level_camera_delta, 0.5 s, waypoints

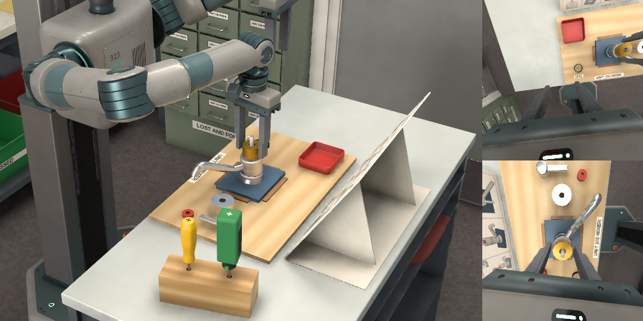R 39 1037 1629, 0 100 0, -77 0 63, 57. L 103 897 1873, 0 100 0, -50 0 -87, 63. Camera 1150, 1 55 83, 100 -1 0

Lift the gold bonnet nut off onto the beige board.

R500500500500647499500 L500500500500501500500
